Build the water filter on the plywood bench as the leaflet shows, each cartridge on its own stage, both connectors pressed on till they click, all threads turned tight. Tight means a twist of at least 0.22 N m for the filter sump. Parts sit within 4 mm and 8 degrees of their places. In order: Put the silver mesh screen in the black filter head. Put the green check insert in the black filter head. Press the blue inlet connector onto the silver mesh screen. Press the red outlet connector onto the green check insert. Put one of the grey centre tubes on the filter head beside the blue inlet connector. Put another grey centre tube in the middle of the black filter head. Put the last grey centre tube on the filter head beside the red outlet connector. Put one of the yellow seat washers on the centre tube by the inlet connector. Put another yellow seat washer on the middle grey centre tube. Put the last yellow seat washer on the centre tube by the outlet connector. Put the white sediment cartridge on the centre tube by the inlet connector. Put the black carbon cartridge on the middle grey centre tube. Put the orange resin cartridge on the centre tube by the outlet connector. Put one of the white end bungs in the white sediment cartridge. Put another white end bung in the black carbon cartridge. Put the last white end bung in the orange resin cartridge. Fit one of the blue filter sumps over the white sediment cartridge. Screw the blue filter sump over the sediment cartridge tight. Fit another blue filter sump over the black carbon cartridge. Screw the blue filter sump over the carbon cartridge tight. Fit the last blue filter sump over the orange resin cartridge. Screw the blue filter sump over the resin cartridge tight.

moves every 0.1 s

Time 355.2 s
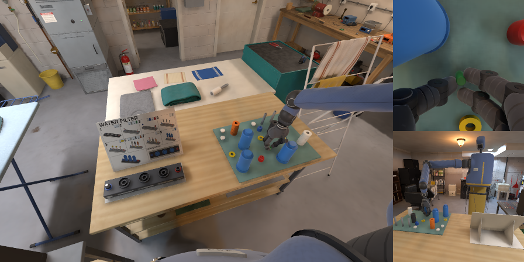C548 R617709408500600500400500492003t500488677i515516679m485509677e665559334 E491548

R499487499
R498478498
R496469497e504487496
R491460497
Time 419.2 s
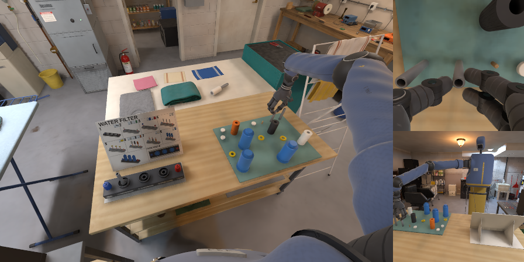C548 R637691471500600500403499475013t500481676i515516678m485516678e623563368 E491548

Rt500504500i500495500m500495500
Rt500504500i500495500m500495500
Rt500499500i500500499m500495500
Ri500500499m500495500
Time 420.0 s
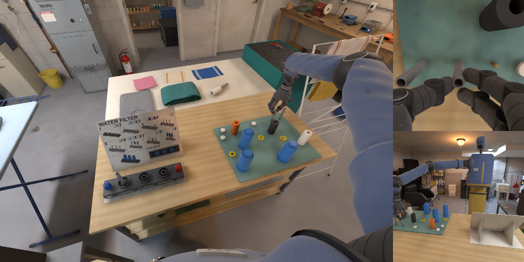C548 R637691471499600500403499475006t500484676i515514679m485509677e623563368 E491548

Ri500495498
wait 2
R499492497
R499485497
R499481497
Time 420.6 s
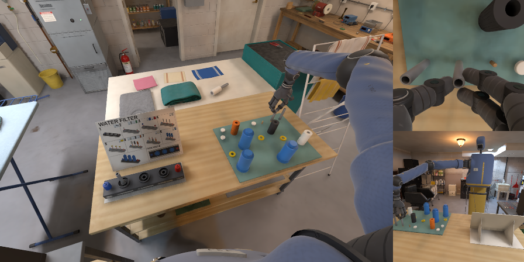C548 R637688471500600500403500475006t500484676i515514678m485509677e624561367 E491548

R498480497
R498476497
R496472496
R489465493
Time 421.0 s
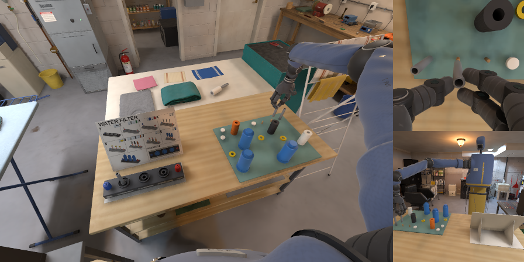C548 R636677470500600500403500475006t500484676i515514678m485509677e628555365 E491548

R481461487
R471462481
R460469476e512480491
R453478473e510484492
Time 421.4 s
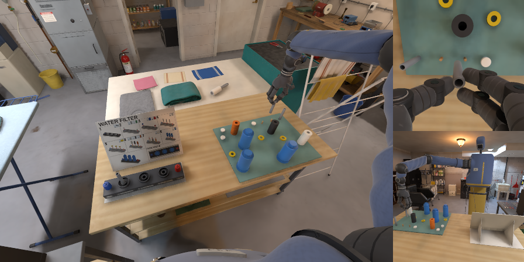C548 R622663463500600501403500475006t500484676i515514678m485509677e638543359 E491548

R449485472499500500500
R449492472
R448496471
R448498470
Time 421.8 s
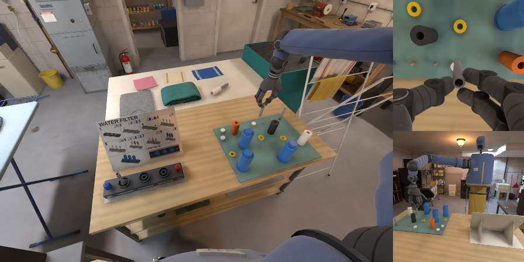C548 R603660452501600501403501475006t500484676i515514678m485509677e643540355 E491548

R448499470e496501503
R447500469e495500504
R447499470e493503506
R446499470e490503508
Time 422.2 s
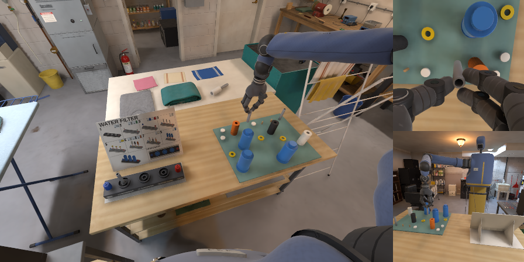C548 R577660437501600501403501475006t500484676i515514678m485509677e642540356 E491548

R447500471e487504510
R448500471e482493512
R448499471e479487513
R448498471e480495513
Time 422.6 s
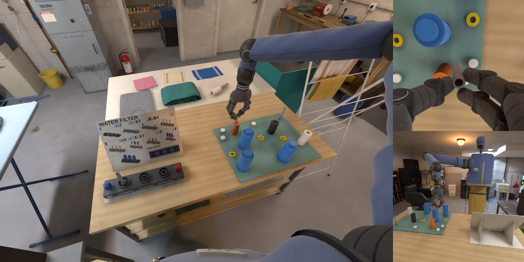C548 R555660425500600500403501475006t500484676i515514678m485509677e635536361 E491548

R448499470e478500514
R448500470
R448499471
R448499471
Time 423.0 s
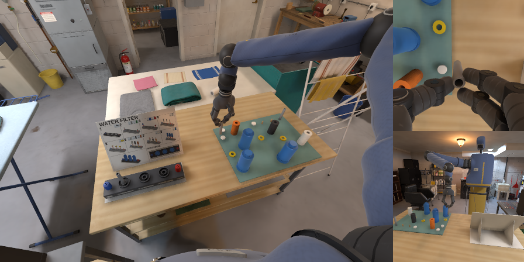C548 R532660412500600500403500475006t500484676i515514678m485509677e624536367 E491548

R448499471e472502515
R449499470e469500515
R448498470e467502515
R447499470e460491515
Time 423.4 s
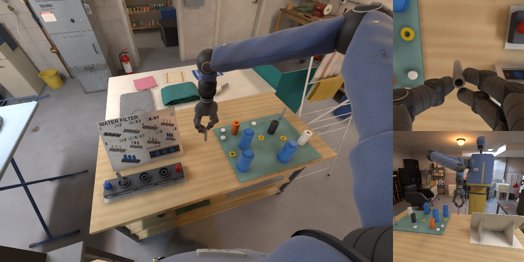C548 R513660401500600500403500475006t500484676i515514678m485509677e609536374 E491548

R447500471e454488515
R448498471e457494513
R449499470e457504512
R450499471e458505510
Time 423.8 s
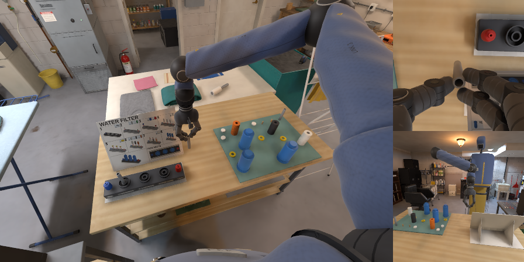C548 R488661387501600500403501475006t500484676i515514678m485509677e589533380 E491548

R449499471500500501500e457506509
R448499470e455508508
R448499470e452507506
R448500471e449506503
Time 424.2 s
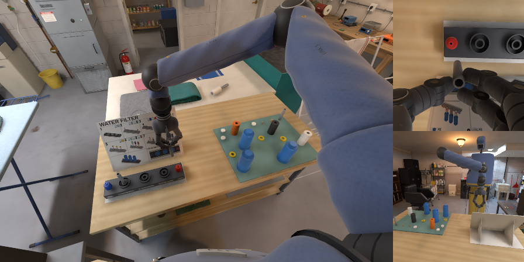C548 R468661375500600500403500475006t500484676i515514678m485509677e567535384 E491548

R447499470e448501501
R449500471e444488497
R450502471e445489495
R453509473
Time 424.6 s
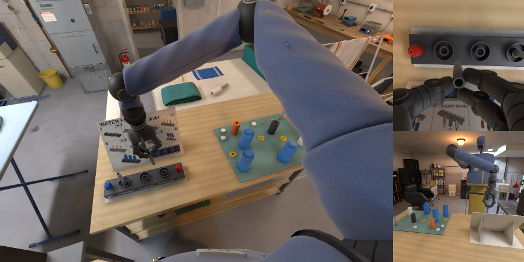C548 R446662363500600500403500475006t500484676i515514678m485509677e541531383 E491548

R460516477
R473522484
R484523491
R494517495
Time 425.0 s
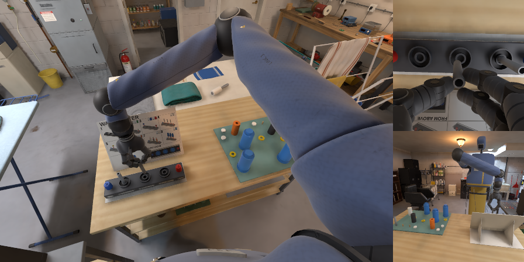C548 R433672356500600499403500475006t500484676i515514678m485509677e528540381 E491548

R499509498
R500504498e500502500
hold
hold
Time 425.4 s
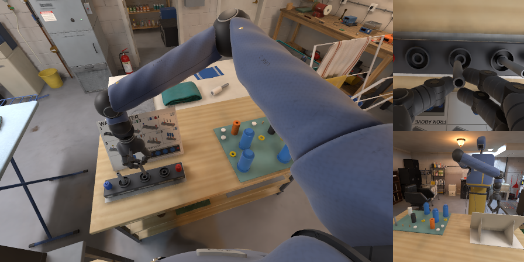C548 R433673356500600500403500475006t500484676i515514678m485509677e527541381 E491548

hold
hold
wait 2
R499500499
hold
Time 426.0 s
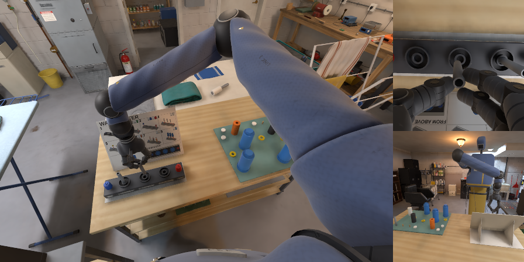C548 R433674356500600500403500475006t500484676i515514678m485509677e527541381 E491548

hold
hold
R499504498499500501500
R498510497498500501500
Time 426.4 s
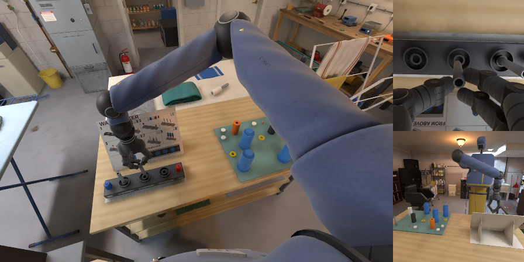C548 R433675356499600499403499475006t500484676i515514678m485509677e528542381 E491548

R498512498498500501500
R498511499
R499508499
R499506498
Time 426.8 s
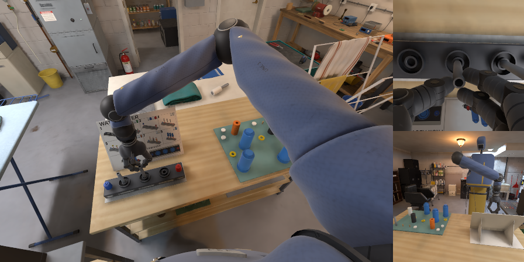C548 R432680355498600497403498475006t500484676i515514678m485509677e528546381 E491548

R499505498
R499505499
R500505499
R500505499
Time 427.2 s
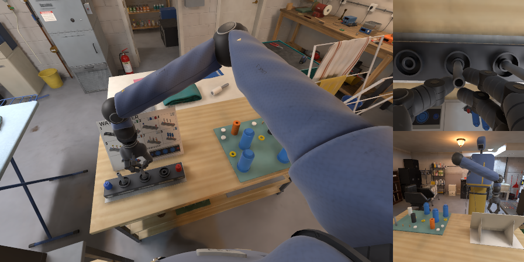C548 R432683355498600497403498475006t500484676i515514678m485509677e528548382 E491548

hold
hold
Rt500503500i500494498
hold
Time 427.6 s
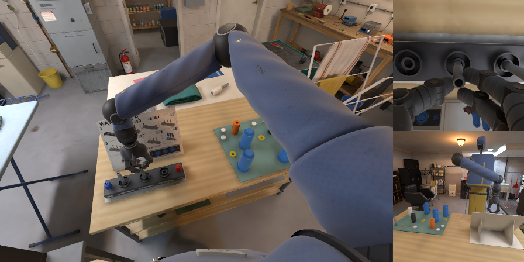C548 R432683355498600497403497475006t500484677i515514678m485509677e528549382 E491548

Rt500502500i500495499
Rt500501499i500498500
Rt500499499i500501500m500501500
Rt500498499i500502499m500503500
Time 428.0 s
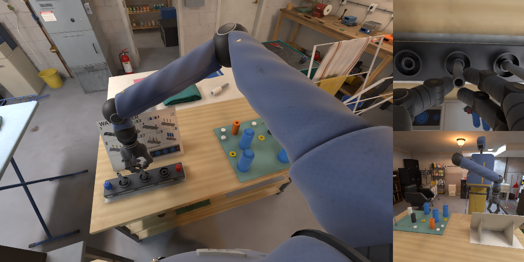C548 R432683355498600497403497475008t500483676i515515679m485509677e528549382 E491548

Rt500497499i500504499m500504500
Rt500496500i500505500m500505500
Rt500493500i500508500m500512500
Rt500495501i500506500m500511501
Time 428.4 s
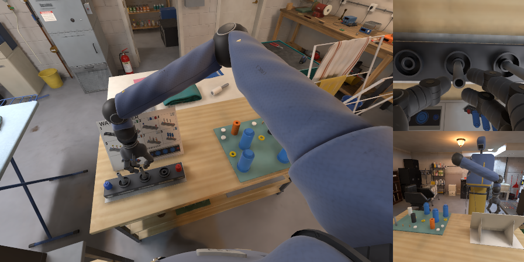C548 R432683355498600497403497475021t500477676i515522678m485518677e528549382 E491548

Ri500503500
Ri500501500
hold
hold
R499492498t500498500i500502500m500503500
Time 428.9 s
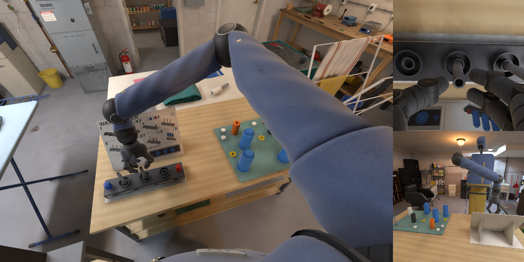C548 R432683355498600497403497475026t500475677i515524678m485523678e528549382 E491548

R500484499
R505476502m500502500e508483501
R512471506e518478503
R525473513e529480504
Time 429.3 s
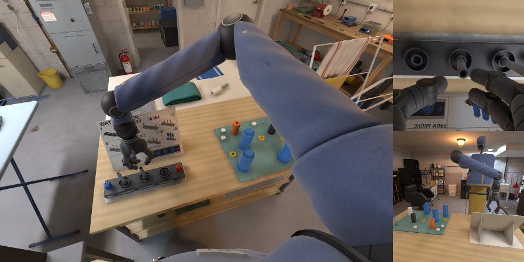C548 R435674357498600497403497475030t500473677i515525678m485525678e532542382 E491548

R537480519e541483505
R547489524e550490505
R551494527e552492503
R552497527e552494501
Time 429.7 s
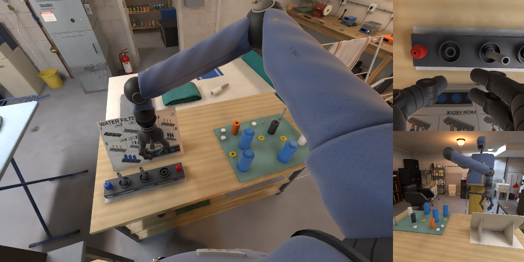C548 R454668367498600497403497475030t500473677i515525678m485525678e552536384 E491548

R552499527e551496499
R552499527e551496497
R552499527e551497495
R552499527501500499500e549497493
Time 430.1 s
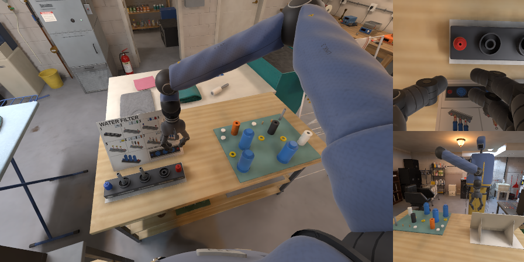C548 R477669380498600497403497475030t500473677i515525678m485525678e576534383 E491548

R553499527e547497491
R552498527e545498490
R552498528e546496488
R551499527e542496487
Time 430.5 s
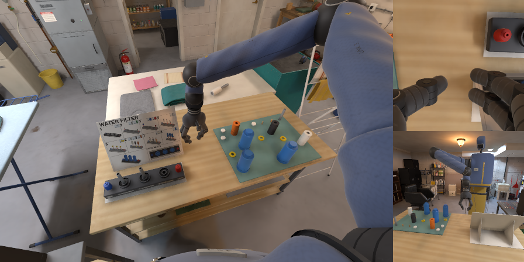C548 R501669393498600498403497475030t500473677i515525678m485525678e596532378 E491548

R552499527
R552497527
R553498527e536499485
R551498527501500499500e530498486
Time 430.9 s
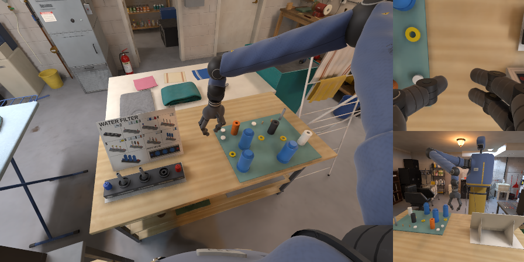C548 R521668404498600498403497475030t500473677i515525678m485525678e614530371 E491548

R551499526e529500486
R552499527e527500486
R552498527
R552498527
